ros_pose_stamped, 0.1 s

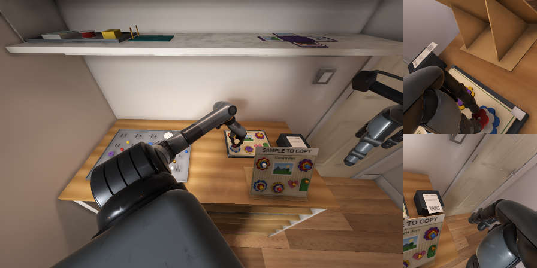R 506 13 390, 0 0 -100, 100 0 0, 96, tips 17 -13 122, 29 106 123, 6 107 125, -18 107 121. L 551 357 60, 0 -1 -100, -56 83 -1, 1, tips 16 -33 124, 24 -58 125, 6 -45 63, -13 -42 57. Base. Head 54 44. Camera 99 66 624, 42 58 -70, 81 -59 0
right_pose: {position: {x: 0.5059, y: 0.0125, z: 0.3895}, orientation: {x: 0.707, y: 0.707, z: 0.000, w: 0.000}}
right_gripper: {position: 0.0960}
right_thumb: {thumb_x: 0.0168, thumb_y: -0.0127, thumb_z: 0.1219}
right_index: {index_x: 0.0291, index_y: 0.1060, index_z: 0.1235}
right_middle: {middle_x: 0.0056, middle_y: 0.1070, middle_z: 0.1246}
right_ring: {ring_x: -0.0180, ring_y: 0.1068, ring_z: 0.1211}
left_pose: {position: {x: 0.5507, y: 0.3566, z: 0.0595}, orientation: {x: 0.290, y: -0.957, z: 0.006, w: 0.002}}
left_gripper: {position: 0.0015}
left_thumb: {thumb_x: 0.0156, thumb_y: -0.0335, thumb_z: 0.1242}
left_index: {index_x: 0.0244, index_y: -0.0575, index_z: 0.1255}
left_middle: {middle_x: 0.0056, middle_y: -0.0454, middle_z: 0.0632}
left_ring: {ring_x: -0.0135, ring_y: -0.0422, ring_z: 0.0568}
base: {forward: 0.0000, left: 0.0000, turn_left: 0.000}
head: {pan: 0.940, tilt: 0.776}

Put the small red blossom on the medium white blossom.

right_pose: {position: {x: 0.5050, y: 0.0127, z: 0.3897}, orientation: {x: 0.707, y: 0.707, z: 0.000, w: 0.000}}
left_pose: {position: {x: 0.5603, y: 0.3523, z: 0.0533}, orientation: {x: 0.281, y: -0.960, z: 0.008, w: -0.002}}
left_gripper: {position: 0.0000}
left_thumb: {thumb_x: 0.0176, thumb_y: -0.0439, thumb_z: 0.1214}
left_index: {index_x: 0.0233, index_y: -0.0467, index_z: 0.1214}
left_middle: {middle_x: 0.0056, middle_y: -0.0454, middle_z: 0.0631}
left_ring: {ring_x: -0.0133, ring_y: -0.0414, ring_z: 0.0573}
base: {forward: 0.0000, left: 0.0001, turn_left: 0.000}
